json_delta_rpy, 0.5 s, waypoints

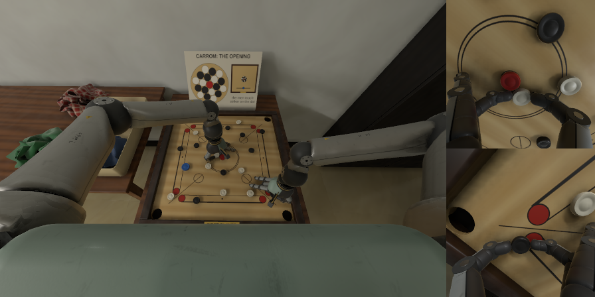R 312 -226 0, 0 0 -100, 58 82 0, 28, tips 0 -23 129, 23 102 129, 0 23 130, -23 100 132. L 513 29 4, 5 -5 -100, -56 83 -7, 26, tips 0 24 129, 23 -89 140, 0 -20 131, -23 -89 140. Base. Head 0 57. Camera 124 -1 678, 54 0 -84, 0 -100 0

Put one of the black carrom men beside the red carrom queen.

{"right": {"position": {"x": 0.3, "y": -0.4, "z": 7.9}, "rotation": {"roll": 0.1, "pitch": 0.1, "yaw": 0.1}, "grip": 0.08, "thumb": {"thumb_x": 0.0, "thumb_y": 5.0, "thumb_z": -1.7}, "index": {"index_x": 0.0, "index_y": -10.6, "index_z": 8.8}, "middle": {"middle_x": 0.0, "middle_y": -9.0, "middle_z": -2.3}, "ring": {"ring_x": 0.0, "ring_y": -8.8, "ring_z": 6.7}}, "left": {"position": {"x": 1.5, "y": 4.7, "z": 23.2}, "rotation": {"roll": 0.0, "pitch": 0.1, "yaw": -1.5}, "grip": 0.30, "thumb": {"thumb_x": 0.0, "thumb_y": 3.9, "thumb_z": -0.1}, "index": {"index_x": 0.0, "index_y": -9.0, "index_z": -7.0}, "middle": {"middle_x": 0.0, "middle_y": -7.3, "middle_z": -1.0}, "ring": {"ring_x": 0.0, "ring_y": -9.0, "ring_z": -7.0}}, "base": {"forward": 0.0, "left": 0.1, "turn_left": 0.0}}
